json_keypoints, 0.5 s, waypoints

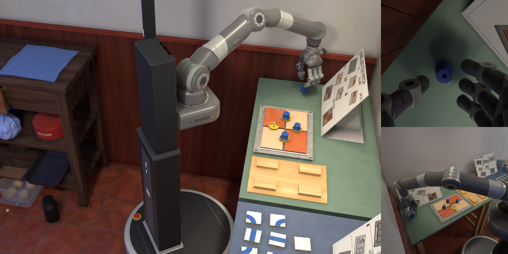R 776 143 73, 0 -1 -100, 9 -100 1, 42, tips 0 -34 176, 30 32 178, 0 32 178, -30 31 178. Base. Camera -595 -1475 1390, 31 71 -63, 92 -40 1
{"arm": {"points": [776.2, 143.5, 193.2, 773.4, 173.9, 73.1, 778.8, 111.8, 73.4], "thumb": [0.0, -34.0, 175.9], "index": [30.3, 31.6, 178.0], "middle": [0.0, 31.7, 178.1], "ring": [-30.3, 31.3, 177.9]}, "base": [0.0, 0.0, 0.000]}

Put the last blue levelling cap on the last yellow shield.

{"arm": {"points": [776.2, 142.5, 153.0, 773.3, 173.1, 32.9, 778.4, 111.4, 33.1], "thumb": [0.0, -34.0, 176.2], "index": [30.3, 32.0, 178.1], "middle": [0.0, 31.3, 178.0], "ring": [-30.3, 31.1, 178.0]}}
